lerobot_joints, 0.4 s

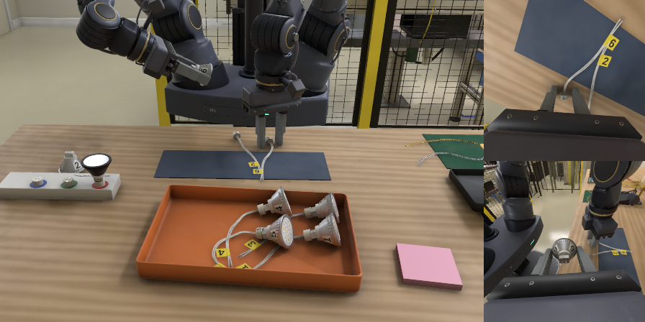R joints 10 35 17 94 28 75 62, 415 -40 134, -37 78 -50, 90 43 1, 48. L joints -25 37 -14 101 -15 49 56, 458 116 13, 0 0 -100, 53 -85 0, 30. Torso joints 408. Camera 1336 219 450, -86 -16 -48, -18 98 0
{"right_j1.pos": 9.5, "right_j2.pos": 35.2, "right_j3.pos": 16.7, "right_j4.pos": 94.0, "right_j5.pos": 28.4, "right_j6.pos": 75.3, "right_j7.pos": 61.8, "right_grip.pos": 44, "left_j1.pos": -25.1, "left_j2.pos": 36.7, "left_j3.pos": -13.6, "left_j4.pos": 101.2, "left_j5.pos": -15.1, "left_j6.pos": 48.9, "left_j7.pos": 56.4, "left_grip.pos": 27, "t1.pos": 407.9}

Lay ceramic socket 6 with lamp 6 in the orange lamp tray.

{"right_j1.pos": 9.5, "right_j2.pos": 35.2, "right_j3.pos": 16.7, "right_j4.pos": 94.0, "right_j5.pos": 28.4, "right_j6.pos": 75.3, "right_j7.pos": 61.8, "right_grip.pos": 35, "left_j1.pos": -25.1, "left_j2.pos": 36.7, "left_j3.pos": -13.5, "left_j4.pos": 101.2, "left_j5.pos": -15.1, "left_j6.pos": 48.9, "left_j7.pos": 56.4, "left_grip.pos": 0, "t1.pos": 407.9}
